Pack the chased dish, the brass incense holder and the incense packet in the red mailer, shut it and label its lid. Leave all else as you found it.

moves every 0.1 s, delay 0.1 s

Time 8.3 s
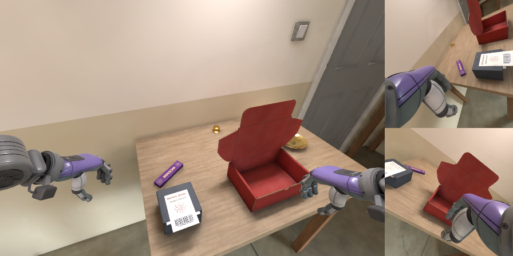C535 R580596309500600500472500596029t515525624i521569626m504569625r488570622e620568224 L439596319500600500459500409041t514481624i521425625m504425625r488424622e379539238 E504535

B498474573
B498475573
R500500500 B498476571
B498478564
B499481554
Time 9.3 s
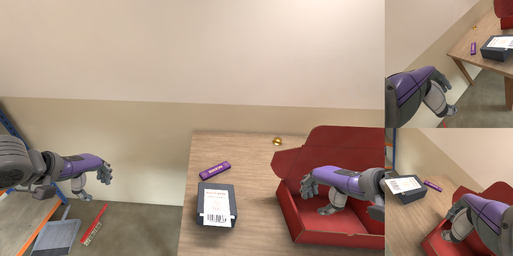C535 R580596309500600500472500596029t515525624i521569626m504569625r488570622e619568221 L439596318499600500459500409041t514481624i521425625m504425625r488424622e379539241 E504535

B502493500
B502489500
B502485500
B502482500
B503479500
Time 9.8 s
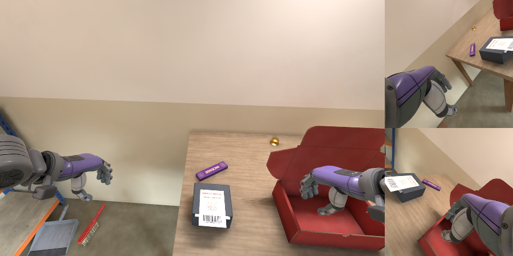C535 R580596309500600500472500596029t515525624i521569626m504569625r488570622e620568221 L439596318500600500459500409041t514481624i521425625m504425625r488424622e380539241 E504535

B504476500
B504474500
B505472500
B505470500
B505467500
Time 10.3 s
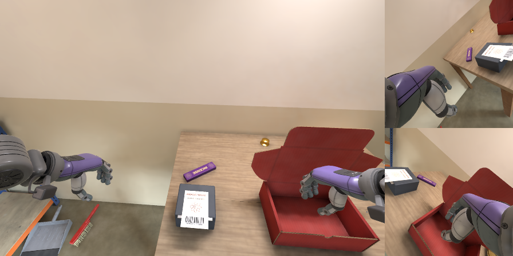C535 R580596309500600500472500596029t515525624i521569626m504569625r488570622e620568221 L439596318499600500459500409041t514481624i521425625m504425625r488424622e380539241 E504535

B506465500
B506464500
B506462500
B506461500
B506461500
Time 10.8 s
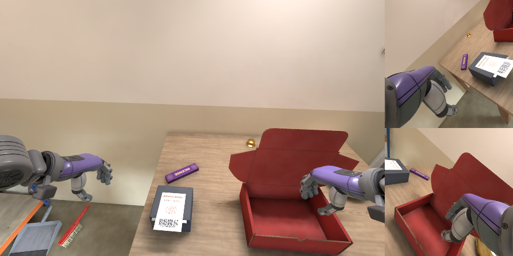C535 R580596309500600500472500596029t515525624i521569626m504569625r488570622e619568221 L439596318500600500459500409041t514481624i521425625m504425625r488424622e379539241 E504535

B507460501
B507460501
B506460500
B506461499
B506461500
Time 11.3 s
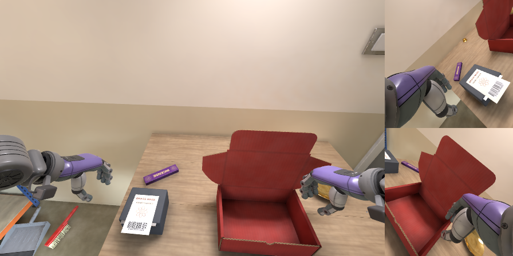C535 R580596309500600500472500596029t515525624i521569626m504569625r488570622e619568221 L439596318499600500459500409041t514481624i521425625m504425625r488424622e379539241 E504535

B506462500
B506463500
B506465500
B506466500
B505469500
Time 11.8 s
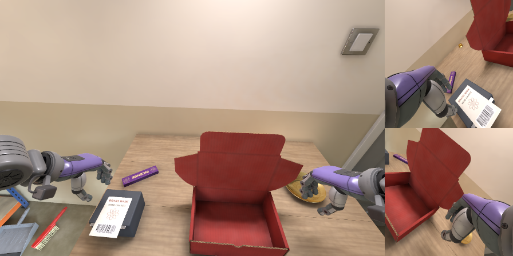C535 R580596309500600500472500596029t515525624i521569626m504569625r488570622e619568221 L439596319499600500459500409041t514481624i521425625m504425625r488424622e379539241 E504535

B504471500
B504473500
B504476500
B504479500
B503482500
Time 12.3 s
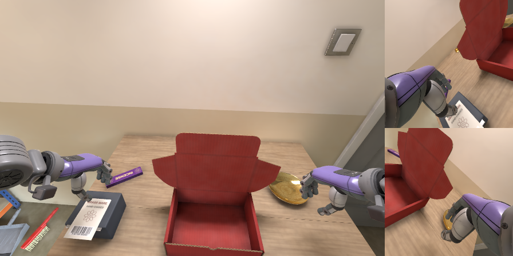C535 R580596309500600500472500596029t515525624i521569626m504569625r488570622e619568221 L439596319499600500459500409041t514481624i521425625m504425625r488424622e379539241 E504535

B502484500
B502488500
B502491500
B501495500
hold
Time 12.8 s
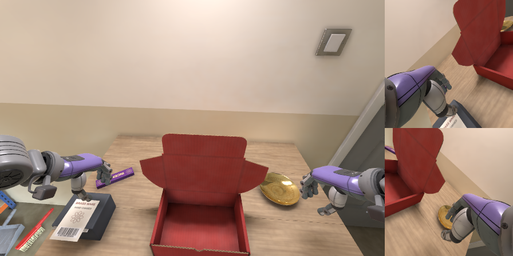C535 R580596309500600500472500596029t515525624i521569626m504569625r488570622e619568222 L439596319499600500459500409041t514481624i521425625m504425625r488424622e379539241 E504535

hold
hold
hold
hold
E498508
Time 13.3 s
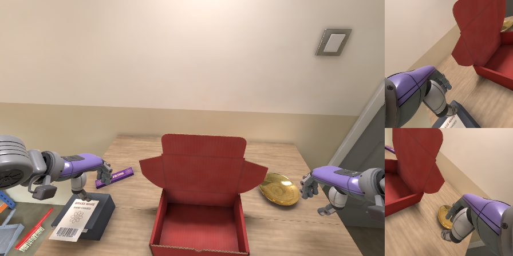C535 R580596309500600500472500596029t515525624i521569626m504569625r488570622e619568221 L439596319499600500459500409041t514481624i521425625m504425625r488424622e379539241 E504535

E493530
E487554
E484567
E486555
hold
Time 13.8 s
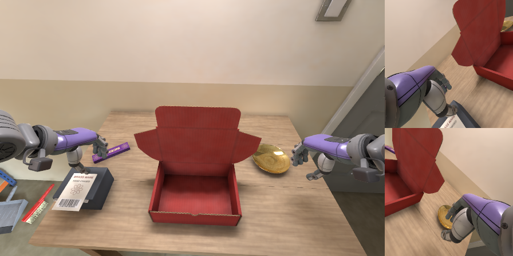C545 R576592314500600500469500595029t515525624i521569626m504569625r488570622e619564228 L436592319499600500463500407041t514481624i521425625m504425625r488424622e378534239 E502545

hold
hold
hold
hold
hold
R499501502499498499500
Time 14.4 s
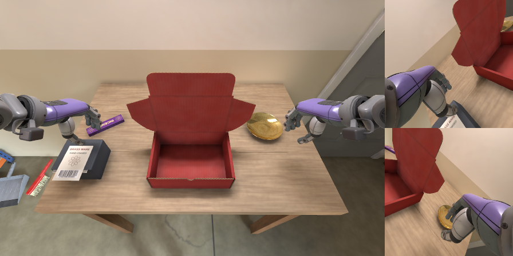C552 R574589318500600500466500594029t515525624i521569626m504569625r488570622e619561234 L433589319499600500466500406041t514481624i521425625m504425625r488424622e378532238 E500552

R493505511497490496500
R488509521495481492500
R485511527493476490500
R484512528492475489500
R483511527493475489500
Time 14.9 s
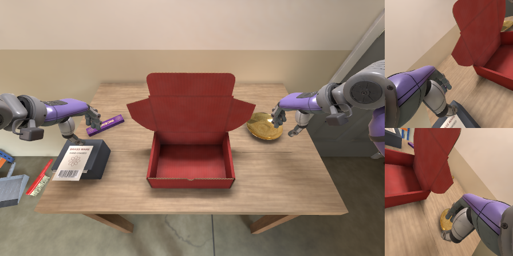C552 R569593327513599493442514580029t515525624i521569626m504569625r488570622e615563247 L433589319499600500466500406041t514481624i521425625m504425625r488424622e378532238 E500552

R483511526494475490500
R483512526493474490500
R484512526493475489500
R484511526493475489500
R484512526493475489500
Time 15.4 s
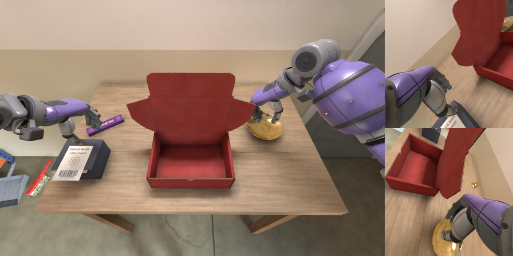C552 R562599341536593491417536543029t515525624i521569626m504569625r488570622e599563272 L433589319499600500466500406041t514481624i521425625m504425625r488424622e378532238 E500552

R484512525494476490500
R485514524494476490500
R489521517495482492500
R492527512497487495500
R497519505499494498500
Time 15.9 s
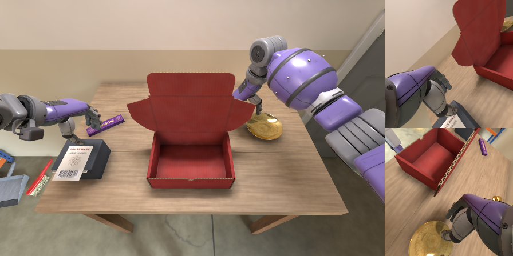C552 R555608353554584498416554504029t515525624i521569626m504569625r488570622e580557289 L433589319499600500466500406041t514481624i521425625m504425625r488424622e378532238 E500552

hold
hold
R500500500500500500500
hold
hold
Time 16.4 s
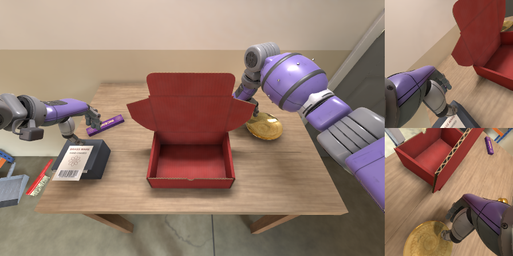C552 R555611354554584500416554500029t515525624i521569626m504569625r488570622e576558290 L433589319499600500466500406041t514481624i521425625m504425625r488424622e378532238 E500552

R501513500
R503526500
R503531500
R504527500
R506518500
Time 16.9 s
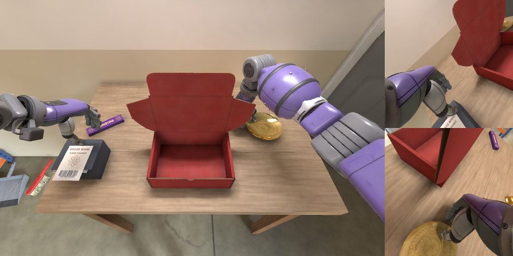C552 R556621354554584499416554500029t515525624i521569626m504569625r488570622e574560289 L433589319499600500466500406041t514481624i521425625m504425625r488424622e378532238 E500552

R510509499t500503500i500497500m500498500r500497500
R513504499t500505500i500494500m500496500r500495500
R512501500t500505500m500496500r500495500
R507500501t500505500i500494500m500496500r500495500
Rt500504500i500494500m500496500r500495500
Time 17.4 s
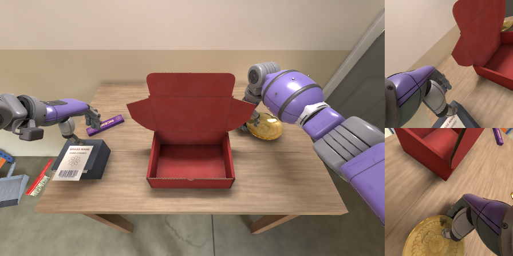C552 R561625354554584499416554500020t515529624i521564626m504565625r488565622e576561288 L433589319499600500466500406041t514481624i521425625m504425625r488424622e378532238 E500552

R500499500t500504500i500494500m500496500r500495500
Rt500504500i500500499m500496500r500495500
Rt500504500m500496500r500495500
Rt500504500i500503500m500496500r500495500
Rt500504500m500495500r500497500
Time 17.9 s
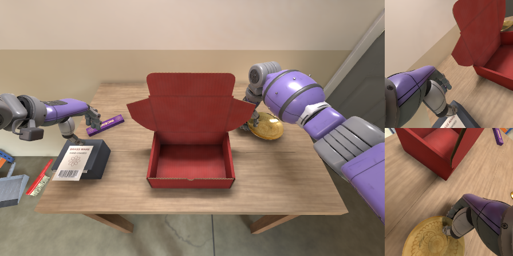C552 R561625354554584500416554501011t515535624i521560625m504560625r488558622e576561288 L433589319499600500466500406041t514481624i521425625m504425625r488424622e378532238 E500552

Rt500505500m500495500r500500499
Rm500495500
Rt500505500m500495500
Rt500505498i500496499m500499499
Rt501516493i499489496m500496497r500499500
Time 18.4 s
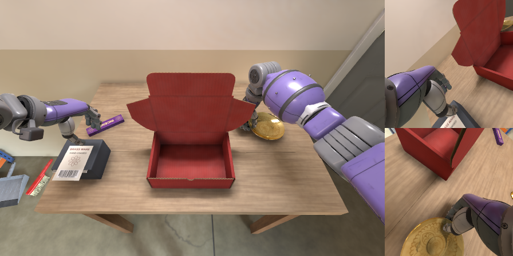C552 R561625354554584499416554500004t515540625i521562626m504554626r487557621e576561288 L433589319499600500466500406041t514481624i521425625m504425625r488424622e378532238 E500552

R501498500t503526487i499484494m501493495r500497499
R504486500t503525487i499485494m501490494
R507473500m501489494r501497499
R508467499
R509467498t502522489
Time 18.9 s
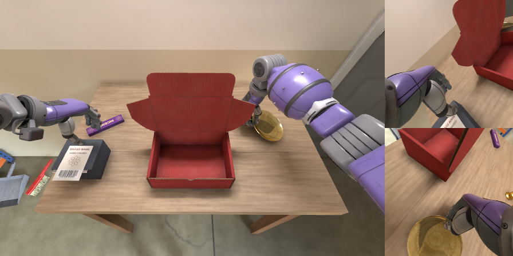C552 R563617354554584500416554501000t516545623i520557624m504554624r488554620e578560288 L433589319499600500465500406041t514481624i521425625m504425625r488424622e378532238 E500552

R510469493m500491496
R512470486
R515476474500500500500
R518480465
R521483457
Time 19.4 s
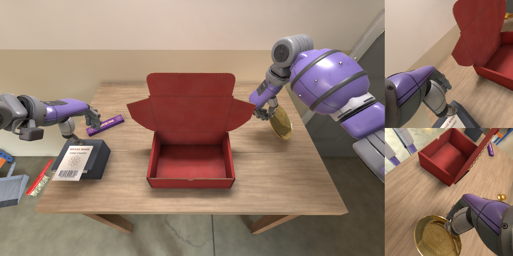C552 R570602345554584500416554501000t516544623i520556624m504553624r488553620e590557283 L433589319499600500465500406041t514481624i521425625m504425625r488424622e378532238 E500552

R522484452500501500500e541496464
R521485451
R519485453500500500500
R512487458
R503489464
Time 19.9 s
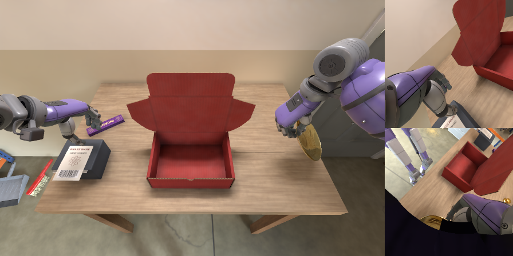C552 R579595323554584501416554501000t516544623i520556624m504553624r488553620e610555265 L433589319499600500466500406041t514481624i521425625m504425625r488424622e378532238 E500552

R493491471500501500500
R483492478t500523488m501493496
R472494486e495503507
R463497492e489503518
R455498499500500500500e483502528
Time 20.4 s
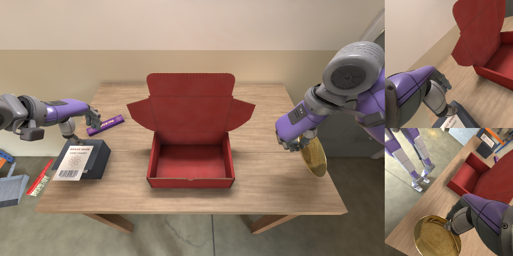C552 R572590309554584502416554502000t516544623i520556624m504553624r488553620e615553258 L433589319499600500466500406041t514481624i521425625m504425625r488424622e378532238 E500552

R448499503e478498535
R445499505501500500500e472497538
R444500506e468496538
R445500505e464498536
R445499505e462495534
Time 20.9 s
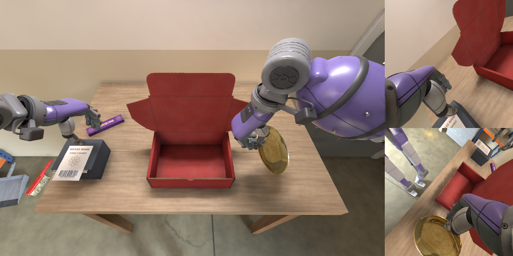C552 R544590310555584502416555503000t516544623i520556624m504553624r488553620e602553276 L433589319499600500466500406041t514481624i521425625m504425625r488424622e378532238 E500552

R444500505e459496531
R444500505501500500500
R444500505
R445499505501500501500
R446499505
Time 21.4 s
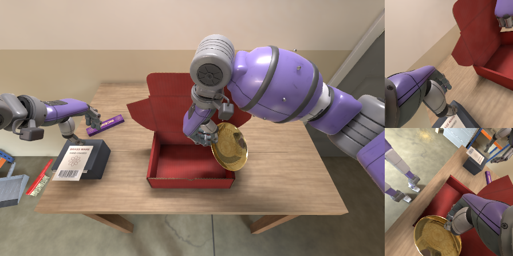C552 R514589313555584503416555503000t516544623i520556624m504553624r488553620e579552292 L433589319499600500466500406041t514481624i521425625m504425625r488424622e378532238 E500552

R449500504e455493513
R467500503501500500500t499522489i500486494e472491509
hold
hold
hold
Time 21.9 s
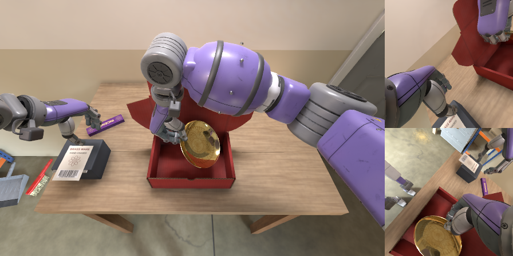C552 R497589315555584503416555504000t516544623i521556624m504554624r488553620e561549298 L433589319499600500466500406041t514481624i521425625m504425625r488424622e378532238 E500552

hold
hold
R500519501e504499500
R501538503e505505497
R502547504e503515493
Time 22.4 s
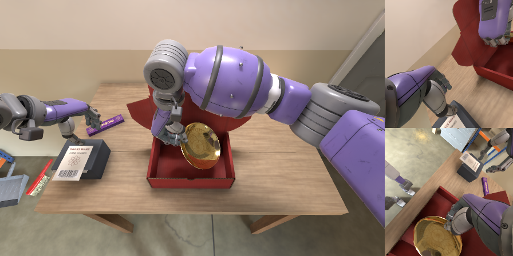C552 R497592315554584504416554504000t516544623i521556624m504554624r488553620e562549298 L433589319499600500466500406041t514481624i521425625m504425625r488424622e378532238 E500552

R501546503e500519492
R500539502501499500500
R499530502
R499524501
R498522501
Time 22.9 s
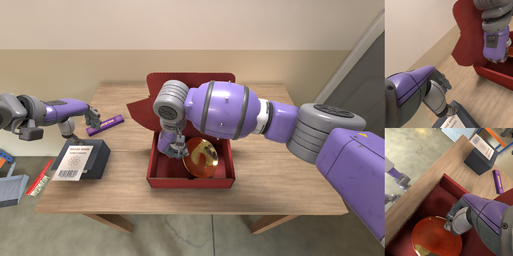C552 R497614317555584504416555503000t516544623i521556624m504554624r488553620e561557294 L433589319499600500466500406041t514481624i521425625m504425625r488424622e378532238 E500552

R498521501
R499520501500500501500t500517492i499490496m501493497
R500512501500500503500t500506498i500496499m500498499
R500503501500500505500t500499500i500500499m500500499r500499500
R500498500500500506500t500498500i500501499m500501499r500500499
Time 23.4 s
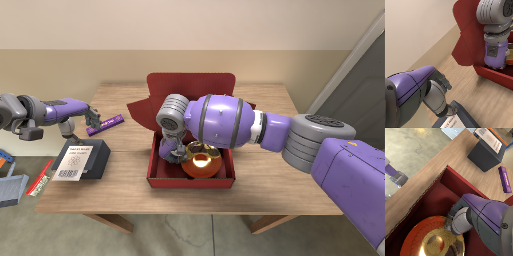C552 R497624317553585504415552503000t515544623i521557624m504555625r488555621e560562292 L433589319499600500466500406041t514481624i521425625m504425625r488424622e378532238 E500552

R500498499500500506500t500498500i500501499m500501499r500501499
Rt500498500i500502500m500502500r500502499
Rt500492500i500506501m500506500r500505500
Rt500485500i500511501m500510500r500506500
Rt500486501i500509501r500511501
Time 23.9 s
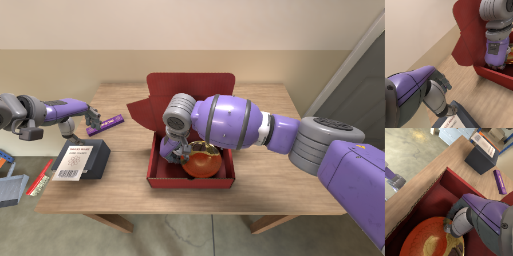C552 R496624317547588504412547503008t515538623i521562624m504560625r488559620e563563291 L433589319499600500466500406041t514481624i521425625m504425625r488424622e378532238 E500552

Rt500492501i500504501m500505501
Ri500499501
R499499500500500501500r499501501 L497501502500499500500t501501500i500499500m500499500r500499500
R498492500500499508500 L484508514500495500500
R499482498500499514500r500499500 L470516528500491500500t500502500i500498500m500498500r500498500
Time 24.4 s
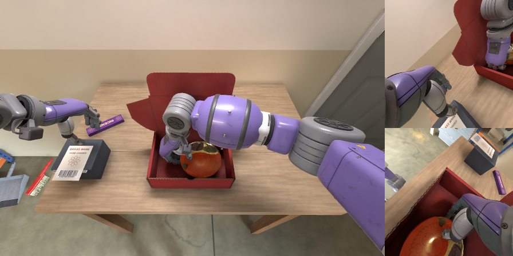C552 R496623317546589504411545503025t515527624i521567626m504567625r488569622e564563291 L432590320499600500467500406042t515482624i521425625m504425625r488424622e378532238 E500552

R503471496500499517500r500499500 L463519535500489500500i500498500r500499500
R507463493500499517500 L463519535500489500500t500502500i500497500m500498500r500498500
R511457491500500516500e538489491 L462519535501489500500i500498500m500498500
R516457490500502513500t500499500i500501500m500501500r500501500 L462519534501489500500t500502500i500498500m500498500r500498500
R525463493500507511500 L461519535501488501500
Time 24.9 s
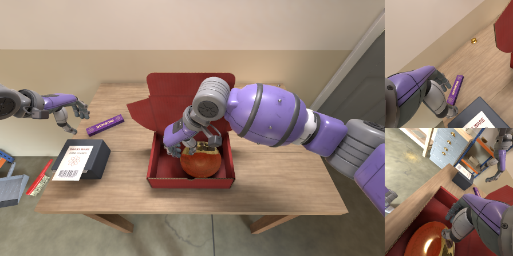C552 R497608314520598505402520502025t515527624i521567626m504567625r487568622e580561287 L415599336500600500484500401047t515484624i521422625m504422625r488422622e381541244 E500552

R534475497500513508500t500498500i500502500m500502500r500502500 L462519535500488501500t500503500i500498500m500498500r500498500
R543485502500519505500t500498500 L462519535500489501500
R550491504499522503500t500497500i500502500m500502500r500502500 L464518533501489501500
R553495505499524502500i500502500 L477511522
R552496505500524502500t500498500i500502500m500502500r500502500 L492503508
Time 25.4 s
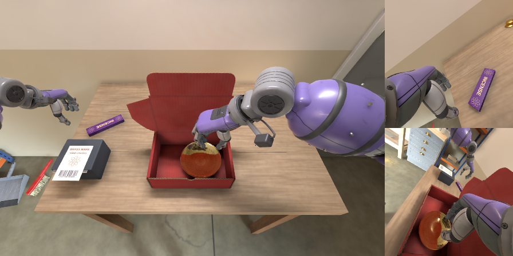C552 R519595313507600503405506532030t515524624i521569626m504569626r487570622e602555274 L394610355501600499506499400052t515487624i521420625m504420625r488419622e389552256 E500552

R554495505500525502500t500498500i500502500m500502500 L498499501501499501500
R553495505500524502500t500498500i500502500m500502500r500502500
R553495506500524502500t500498500i500502500m500502500r500502500 L500500500
R553495506500525502500t500498500i500502500m500502500r500502500
R552495506500525502500t500498500i500502500m500502500r500502500
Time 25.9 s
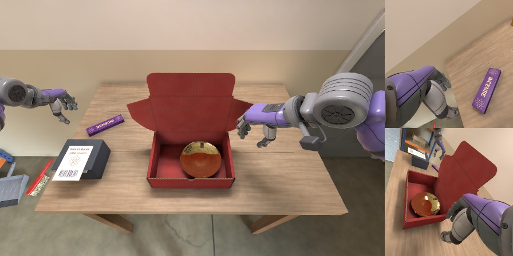C552 R547592316503600501429502570035t515522624i521572626m504572626r487573622e620546254 L393610356500600500507500400052t515487624i521420625m504420625r488419622e390552258 E500552

R552495505500524501500t500498500i500502500m500502500r500502500
R553495506500524501500t500498500i500502500m500502500r500502500
R550495505500523502500t500498500
R530497503500514501500
R510499501
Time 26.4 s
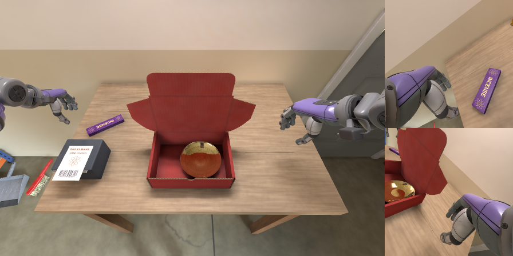C552 R574589319500600500465500594041t515519624i521575626m504575626r487575622e628532238 L393610356500600500507500400052t515487624i521420625m504420625r488419622e390552258 E500552

hold
R500500500
B500500499
B501500493
B504501481
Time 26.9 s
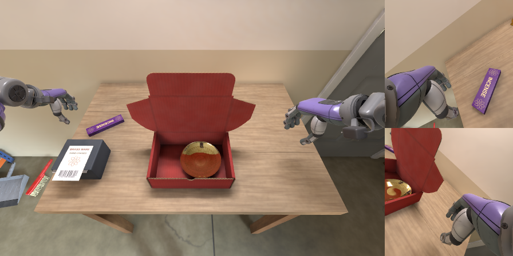C552 R575589319500600500466500594041t515519624i521575626m504575626r487575622e628531237 L393610356500600500507500400052t515487624i521420625m504420625r488419622e390552258 E500552

B507501467
B510501454
B512501442
B513501434
B515501427
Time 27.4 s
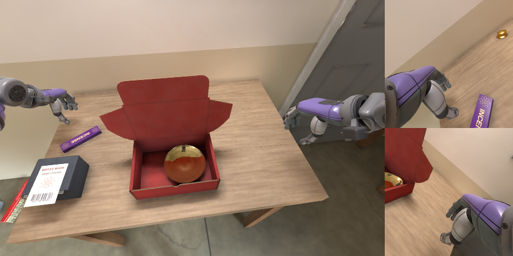C552 R575589319500600500466500594041t515519624i521575626m504575626r487575622e628531239 L393610356500600500507500400052t515487624i521420625m504420625r488419622e389552254 E500552

B515501426
B515501425
B515500425
R500500500 B515500430
B513501438
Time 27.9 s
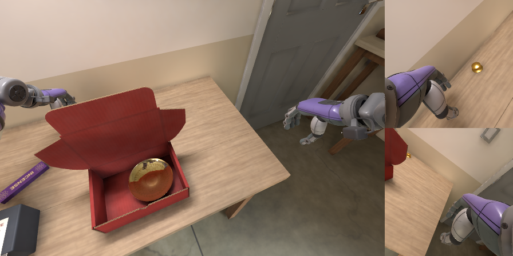C552 R575589319500600500466500594041t515519624i521575626m504575626r487575622e628531239 L393610356500600500507500400052t515487624i521420625m504420625r488419622e389552255 E500552

B511501447
B508501460
B505501472
B503500486
hold
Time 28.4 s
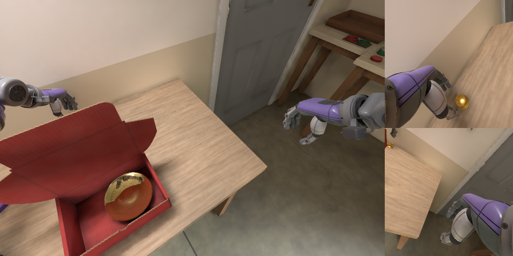C552 R575589319500600500466500594041t515519624i521575626m504575626r487575622e628531237 L393610356499600500507500400052t515487624i521420625m504420625r488419622e390552258 E500552

hold
hold
hold
hold
L501513502
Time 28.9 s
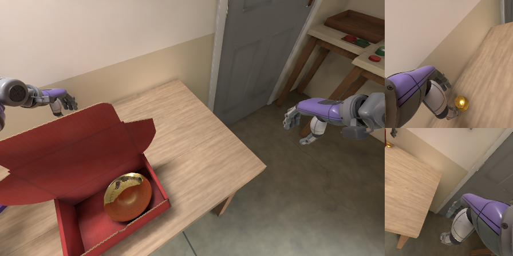C552 R575589319500600500466500594041t515519624i521575626m504575626r487575622e628531237 L393610356500600500507500400052t515487624i521420625m504420625r488419622e390552258 E500552

L503526503
L503532502500501500500
L502527502500501500500t500497500i500503500m500503500r500503500
L501522501t500491500i500508500m500508500r500508500
L500516501t500487500i500512500m500512500r500512500
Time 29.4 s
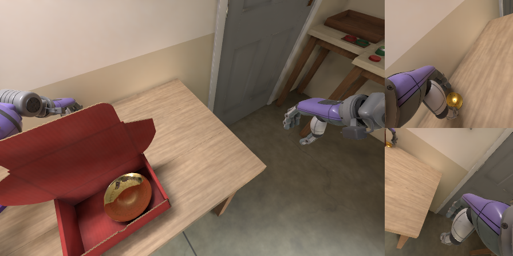C552 R575589319500600500466500594041t515519624i521575626m504575626r487575622e628531237 L394622357500600500506500400050t515486624i521421625m504421625r488421622e394557260 E500552

L500509500t500488500i500512500m500512500r500512500
Lt501500500i500501500m500501500r500506500
Lt501497499i500500499m500499499
Lt501488497i500504498m500500498
Lt502478494i499512497m500507498r500502500
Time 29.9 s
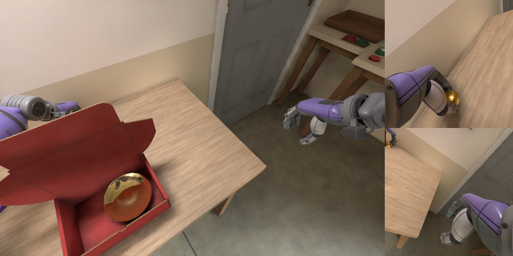C552 R575589319500600500466500594041t515519624i521575626m504575626r487575622e628531237 L394626357500600500506500400032t515477624i521430625m504429625r488433622e396559261 E500552

Lt501481495r500503500
Li499513498
Li500513497m501507498
L500497500i500512497
L500486500
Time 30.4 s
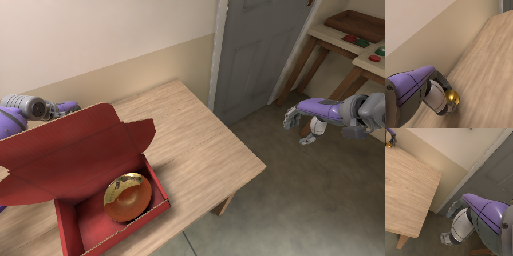C552 R575589319500600500466500594041t515519624i521575626m504575626r487575622e628531237 L394626358500600500506500400029t515474624i521431625m504430625r488435622e396559261 E500552

L500473501t501488497i499508498m500505499
L500466501t501487497
L500465500
L500464500t501485496i500510497
L500466500t501483495i500511497m500506498
